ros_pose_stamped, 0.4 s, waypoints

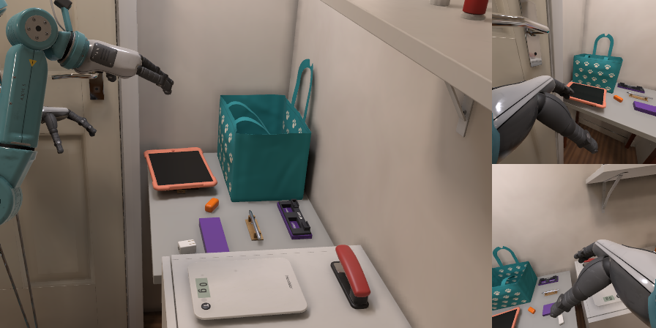R 470 -46 1186, 24 72 -65, 96 -29 4, 96, tips 15 -12 123, 21 106 124, 4 106 125. L 218 342 872, 67 -30 -68, -53 -84 -15, 96, tips 15 12 123, 21 -106 124, 4 -106 125. Base. Camera 664 -1063 1530, 2 90 -44, 100 1 7
right_pose: {position: {x: 0.4698, y: -0.0459, z: 1.1865}, orientation: {x: -0.725, y: -0.549, z: -0.344, w: 0.235}}
right_gripper: {position: 0.0960}
right_thumb: {thumb_x: 0.0150, thumb_y: -0.0120, thumb_z: 0.1231}
right_index: {index_x: 0.0212, index_y: 0.1056, index_z: 0.1242}
right_middle: {middle_x: 0.0041, middle_y: 0.1063, middle_z: 0.1253}
left_pose: {position: {x: 0.2177, y: 0.3423, z: 0.8722}, orientation: {x: 0.872, y: -0.282, z: 0.397, w: 0.045}}
left_gripper: {position: 0.0960}
left_thumb: {thumb_x: 0.0151, thumb_y: 0.0119, thumb_z: 0.1231}
left_index: {index_x: 0.0212, index_y: -0.1056, index_z: 0.1243}
left_middle: {middle_x: 0.0041, middle_y: -0.1062, middle_z: 0.1253}
base: {forward: 0.0000, left: 0.0000, turn_left: 0.000}

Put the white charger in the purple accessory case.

right_pose: {position: {x: 0.4702, y: -0.0465, z: 1.0970}, orientation: {x: -0.724, y: -0.549, z: -0.344, w: 0.235}}
left_pose: {position: {x: 0.2176, y: 0.3420, z: 0.7829}, orientation: {x: 0.872, y: -0.282, z: 0.397, w: 0.045}}
